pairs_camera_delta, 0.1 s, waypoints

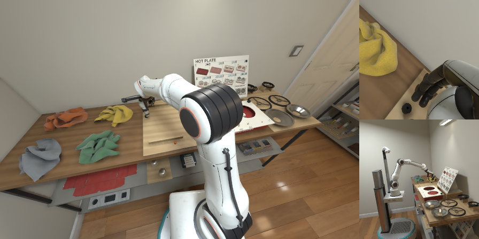R -229 -52 826, 1 71 71, -38 -65 65, 36, tips 21 38 176, 33 95 178, 9 95 178, -14 57 94, -30 55 85. Base. Head -5 45. Camera 621, 0 -71 -71

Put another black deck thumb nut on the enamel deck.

position x=+2 y=+0 z=+0 rotation rx=+0.1 ry=-0.1 rz=+0.2 grip=-1 thumb thumb_x=+0 thumb_y=+0 thumb_z=+0 middle middle_x=+0 middle_y=+0 middle_z=+0 ring ring_x=+0 ring_y=+0 ring_z=+0 little little_x=+0 little_y=+0 little_z=+0 | base forward=+0 left=+0 turn_left=+0.0 | head pan=+0.0 tilt=-0.2
